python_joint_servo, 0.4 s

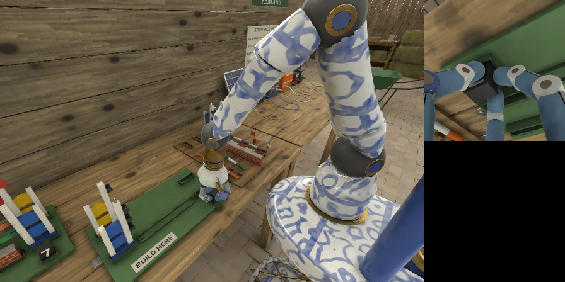R joints -56 24 -21 128 5 26 2, 367 201 898, 11 -5 -99, 85 52 7, 17, tips 0 -20 146, 7 4 145, -19 12 146. Torso joints 554. Base. Camera 37 543 1407, 59 -61 -53, -72 -69 0
arm.servo_j([-0.979, 0.414, -0.367, 2.239, 0.087, 0.459, 0.029])
arm.gripper.move(0.017)
arm.move_thumb(0.000, -0.020, 0.146)
arm.move_index(0.007, 0.004, 0.145)
arm.move_middle(-0.019, 0.012, 0.146)
torso.move(0.554)
base.move(0.000, 0.000, 0.000)

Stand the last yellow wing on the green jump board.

arm.gripper.move(0.053)
arm.move_thumb(0.000, -0.034, 0.146)
arm.move_index(0.029, 0.016, 0.146)
arm.move_middle(-0.030, 0.018, 0.146)
